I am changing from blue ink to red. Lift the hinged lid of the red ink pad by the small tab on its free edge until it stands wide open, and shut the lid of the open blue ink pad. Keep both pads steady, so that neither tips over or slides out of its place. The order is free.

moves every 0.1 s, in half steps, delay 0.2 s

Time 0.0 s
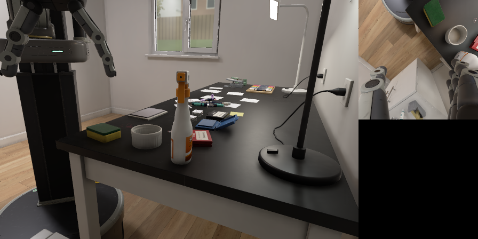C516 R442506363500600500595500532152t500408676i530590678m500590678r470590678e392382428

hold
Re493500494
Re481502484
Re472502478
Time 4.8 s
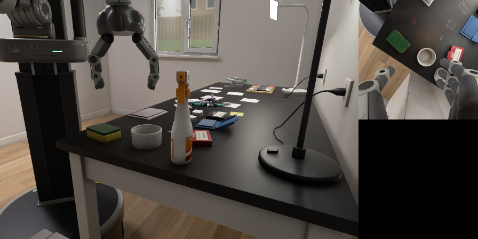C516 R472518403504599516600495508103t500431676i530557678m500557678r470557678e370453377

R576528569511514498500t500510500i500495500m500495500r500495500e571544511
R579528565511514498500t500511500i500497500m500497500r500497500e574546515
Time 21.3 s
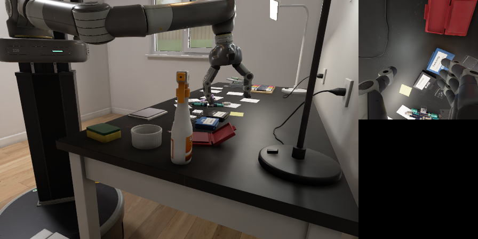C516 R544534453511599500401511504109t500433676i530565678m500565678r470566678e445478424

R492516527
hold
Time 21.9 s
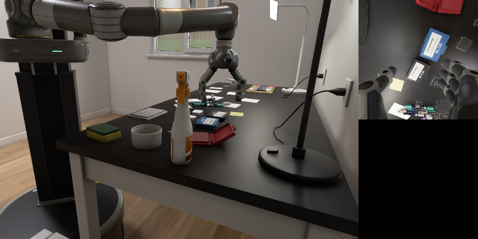C516 R541538463501600500400501504110t500433676i530565678m500565678r470566678e448477430

hold
hold
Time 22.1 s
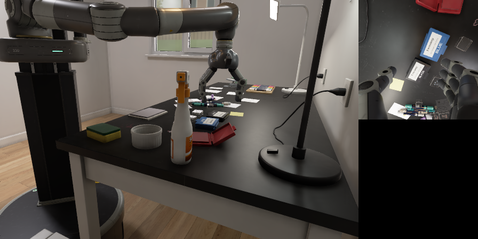C516 R541538463500600500400500504110t500433676i530565678m500565678r470566678e449477431

hold
hold
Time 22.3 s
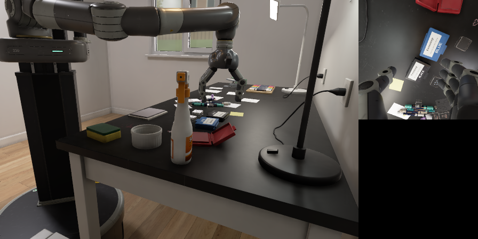C516 R541538463500600500400500504110t500433676i530565678m500565678r470566678e449477431

hold
hold
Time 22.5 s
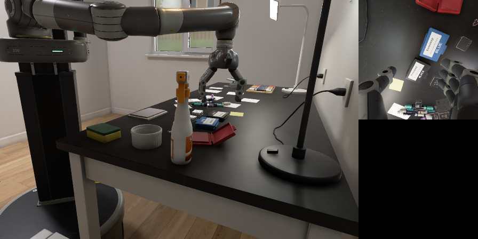C516 R541538463500600500400500504110t500433676i530565678m500565678r470566678e449477431

hold
hold
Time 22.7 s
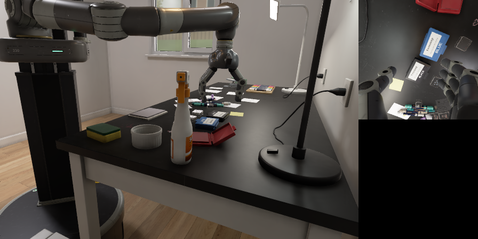C516 R541538463500600500400500504110t500433676i530565678m500565678r470566678e449477431

hold
hold
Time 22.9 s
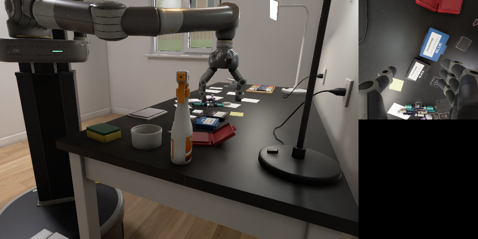C516 R541538463500600500400500504110t500433676i530565678m500565678r470566678e449477431

done
